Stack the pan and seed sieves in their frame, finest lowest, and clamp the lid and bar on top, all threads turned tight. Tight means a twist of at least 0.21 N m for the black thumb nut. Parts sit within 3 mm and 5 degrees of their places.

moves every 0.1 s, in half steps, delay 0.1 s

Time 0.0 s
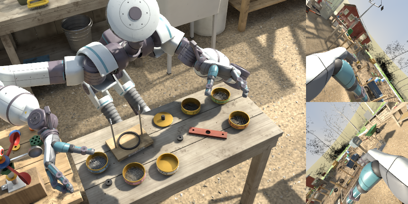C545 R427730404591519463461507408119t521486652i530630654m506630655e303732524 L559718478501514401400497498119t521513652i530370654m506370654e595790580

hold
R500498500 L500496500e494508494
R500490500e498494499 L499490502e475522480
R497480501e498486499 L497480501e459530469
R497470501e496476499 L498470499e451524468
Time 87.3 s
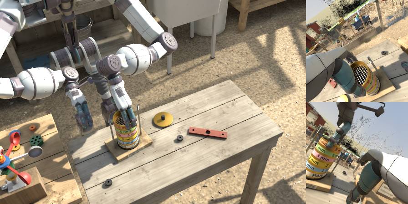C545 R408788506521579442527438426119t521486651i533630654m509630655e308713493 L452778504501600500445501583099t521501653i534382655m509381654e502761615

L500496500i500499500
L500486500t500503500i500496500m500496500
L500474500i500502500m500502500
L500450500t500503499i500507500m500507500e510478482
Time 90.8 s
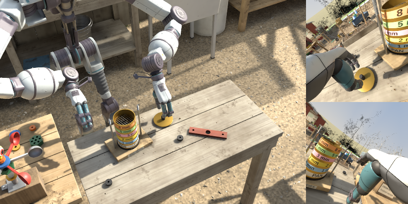C545 R408788506521579442527438426119t521486651i533630654m509630655e308713493 L496810541500600500450500587046t521475653i534409654m509409654e519757674

L500546500t500499500i500501500m500501500
L500536500t500495500i500504500m500504500
L497528501t500492500i500508500m500508500
L498514499t500489500i500510500m500510500
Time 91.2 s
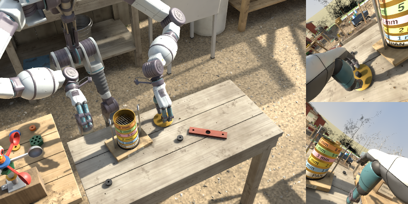C545 R408788506521579442527438426119t521486651i533630654m509630655e308713493 L496817541500600500450500587038t521471653i534413654m509412654e516760675

L500504500t500490500i500511500m500511500
Lt500490500i500511500m500511500
Lt500499500i500501500m500501500
Lt501487496i499506498m500506498
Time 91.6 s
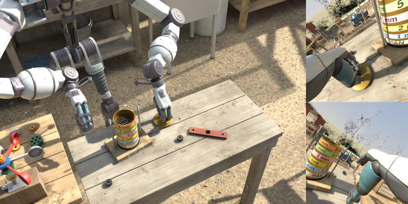C545 R408788506521579442527438426119t521486651i533630654m509630655e308713493 L496818541500600500450500587016t522461653i534424654m509424654e516760675

Lt503474491i498512496m499512495
L500500500500502500500t504466486i498517494m499517493
Li498516494
Lt502476491i498513496m499512495
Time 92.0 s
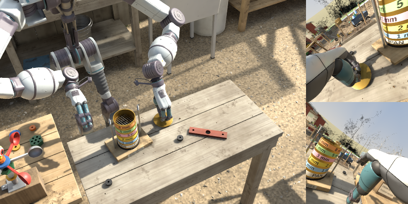C545 R408788506521579442527438426119t521486651i533630654m509630655e308713493 L496818541500600500451500587008t522455651i534426653m509426653e516760675

Lt501480493i497511497m499511496
hold
Lt502481493
Lt502482494i498509497m500509496
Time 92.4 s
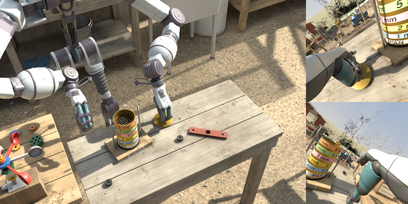C545 R408788506521579442527438426119t521486651i533630654m509630655e308713493 L496818541500600500451500587009t522456652i533427654m508426654e516760675

Lt501483494i499508497m500508496
Lt501484494
Lt501485495m500507497
hold
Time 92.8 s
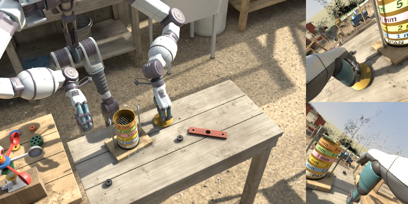C545 R408788506521579442527438426119t521486651i533630654m509630655e308713493 L496818541500600500451500587009t522456652i534427654m508426654e516760675

Lt501484494m500508496
L500496500t501483494e505494497
L500484500e508490496
L499464497t501482494i498509497m500509496e510488495
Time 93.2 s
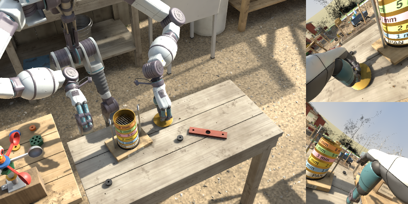C545 R408788506521579442527438426119t521486651i533630654m509630655e308713493 L496817541500600500451500587009t522456652i534427654m509426654e517759675

L494440498t501481493e513486491
L484420497500498500500t502480492i498510496m499510495e515484486
L473406494t502477491i498512496m499512495e514486475
L463398491500498500500t503474489i497513495m499513494e511488464
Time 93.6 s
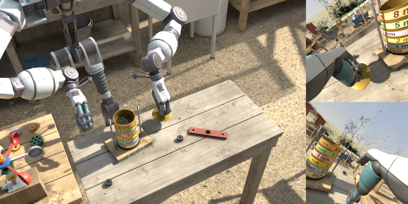C545 R408788506521579442527438426119t521486651i533630654m509630655e308713493 L493802540500600500450500587008t522455652i534427654m508426653e520756672

L459398491t503471488i497515494m500515493e510492455
L457396489t503472488e508492448
L457396491502498501500m499514493e508492440
L455396488t502474489i497514494e505490430
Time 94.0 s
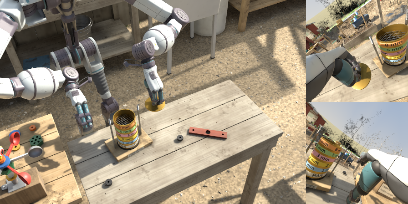C545 R408788506521579442527438426119t521486651i533630654m509630655e308713493 L485780539500600500449500586008t522455652i534427654m509426654e522754663

L453400483502498501500t502475490i497513495m499513494e501492421
L449402474500498500500t502476490i498513495e495492406
L443412461e487494391
L439424448502498501500e477496378
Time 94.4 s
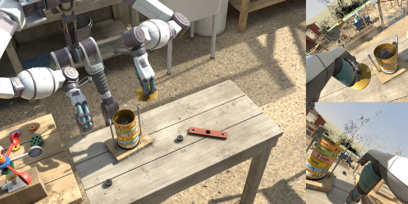C545 R408788506521579442527438426119t521486651i533630654m509630655e308713493 L475761534500600499448501585008t522455652i534427654m508426654e521753645

L437438432502496501500e469494371
L434456421e459494374
L434476415500498500500t502477491e454496383
L441488415e453496400
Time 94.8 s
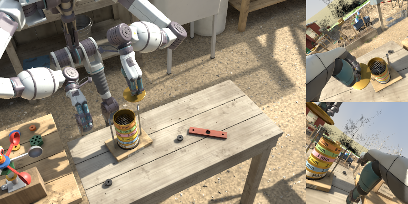C545 R408788506521579442527438426119t521486651i533630654m509630655e308713493 L461751519500600500446500584008t522455652i534427654m508426654e513752619

L449502421e456496417
L461504436498498499500
L476506457
L488504477
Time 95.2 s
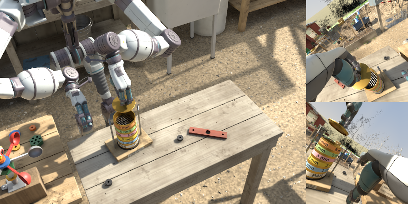C545 R408788506521579442527438426119t521486651i533630654m509630655e308713493 L453752505500600501445499584008t522455652i534427654m508426654e505751605

L497500491t502478491i497512495m500512494
hold
hold
Lt503476491i498513495m499513494
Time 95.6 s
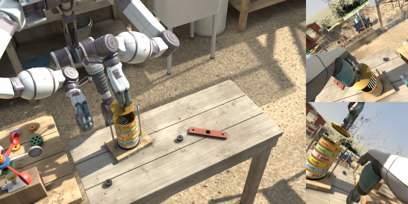C545 R408788506521579442527438426119t521486651i533630654m509630655e308713493 L452752504500600500445500584008t522455652i533427654m509426654e504751604

Lt503475490m499514493
L499502502
L499510502
L499524504
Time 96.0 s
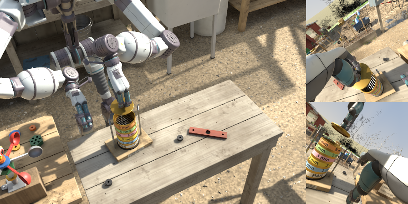C545 R408788506521579442527438426119t521486651i533630654m509630655e308713493 L452753504500600500445500584008t522455652i534427653m509426654e504752605

L499546504
L499560504
L499560502
L500550500e502514521
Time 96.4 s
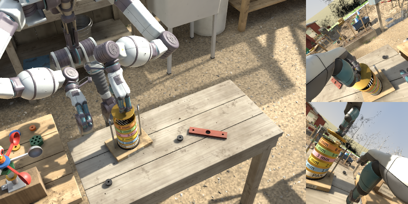C545 R408788506521579442527439426119t521486651i533630654m509630655e308713493 L452762505500600500445500584008t522455652i534427653m509426654e504755609

L500536500
L502524501
L500516500
L500514500
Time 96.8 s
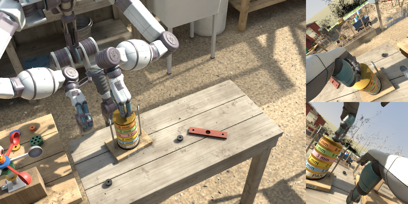C545 R408788506521579442527438426119t521486651i533630654m509630655e308713493 L452769505500600500445500584008t522455652i534427653m509426654e504758612

hold
hold
hold
hold
L500504500
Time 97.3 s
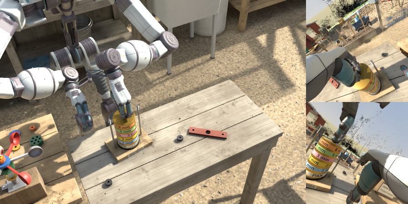C545 R408788506521579442527438426119t521486651i533630654m509630655e308713493 L452770505500600500445500584008t522455652i534427653m509426653e503758613

L500506500
hold
hold
L500506500i497514495
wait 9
Lt503476491
hold
hold
hold
hold
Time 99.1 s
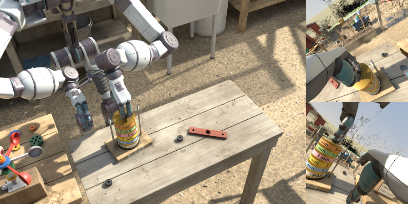C545 R408788506521579442527438426119t521486651i533630654m509630655e308713493 L452770505500600499445501584008t522455652i534428654m509426653e503759613

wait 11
L502504501t501487496i498507498m499507497
L504502499t500499500i500501500m500501500
Lt500501500i500499500m500499500
L503502499
L500500500t500500499i500499500m500499500
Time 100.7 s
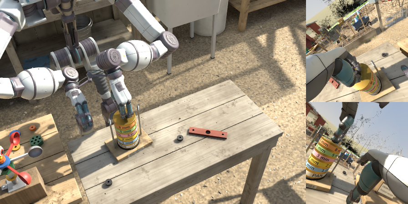C545 R408788506521579442527438426119t521486651i533630654m509630655e308713493 L452770505500600500445500584012t522458652i535426654m509425653e504758613

L500496500
L500486500t500502500i500497500m500497500
L500472500t500508501i500492500m500492500
L503448499t500514501i499488500m500487500
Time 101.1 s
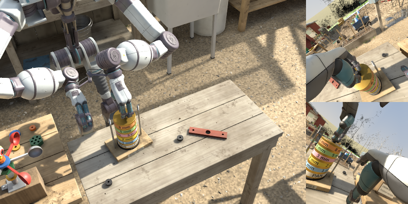C545 R408788506521579442527438426119t521486651i533630654m509630655e308713493 L453767505500600500445500584018t522460652i535423654m509421654e504758612

L511432499500502500500t500514501i499487501m500487501
L546438500500510500500t500513501i499488501m500489501e535462502
L584462501502516501500t500511500i500489500m500490500e556462536
L610484503502520501500
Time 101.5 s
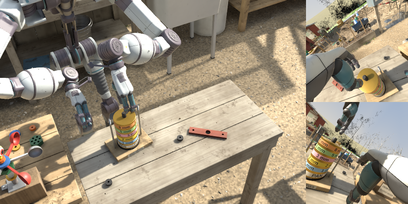C545 R408788506521579442527438426119t521486651i533630654m509630655e308713493 L461756504500600500451500587050t522477653i534407655m509406654e510751612

L616498504500522500500
L618510505500522500500m500499500
L613518506500522500500
L609530506500524500500
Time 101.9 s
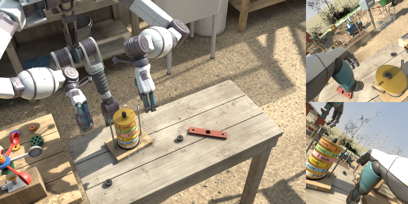C545 R408788506521579442527438426119t521486651i533630654m509630655e308713493 L484757505500600501465499594058t522481653i534403654m509402654e520746626

L606540510498524499500
L603552513497522501500
L598562516497522501500e521492567
L591572518500522500500e517492560
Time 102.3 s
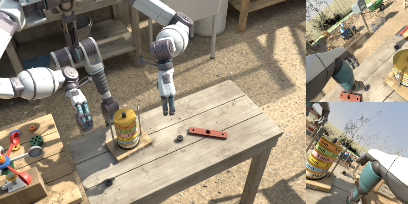C545 R408788506521579442527438426119t521486651i533630654m509630655e308713493 L505767507500600500482500598058t522481653i534403654m509402654e526744640

L587572516500522500500
L585576516500522500500
L587574516498520499500
L587572516498520499500
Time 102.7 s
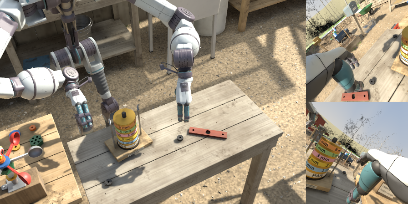C545 R408788506521579442527438426119t521486651i533630654m509630655e308713493 L523782510500600500498500600058t522481653i534403654m509402654e528743649

L587574516500522500500
L587574516500522500500
L585572516501520498500
L577568515501518498500
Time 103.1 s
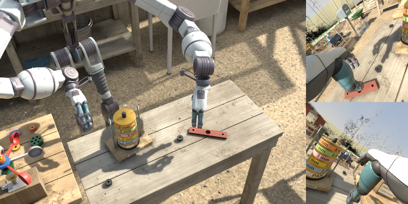C545 R408788506521579442527438426119t521486651i533630654m509630655e308713493 L541797513500600500513500599058t522481653i534403654m509402654e528744650

L567558512501518498500
L548540508500514500500
L530524505
L511512504501502498500
